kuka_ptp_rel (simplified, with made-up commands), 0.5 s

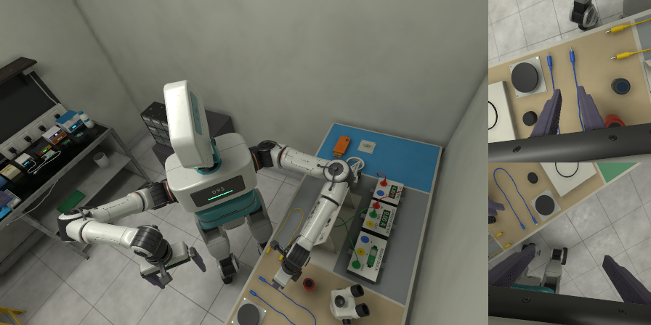R joints 141 41 -111 101 -51 98 -125, 394 -197 378, 0 0 -100, 0 -100 0, 128. L joints 105 35 -118 99 -63 58 -95, 444 92 117, -10 -31 -95, -56 80 -20, 31. Torso joints 354. Base. Camera 789 44 1229, -66 8 -74, 31 93 -18

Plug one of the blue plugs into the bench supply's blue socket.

R: PTP_REL {A1 0.00, A2 -0.06, A3 0.01, A4 0.01, A5 0.01, A6 -0.02, A7 0.05}
L: PTP_REL {A1 -15.52, A2 -21.30, A3 3.43, A4 -33.18, A5 10.88, A6 23.55, A7 -25.24}
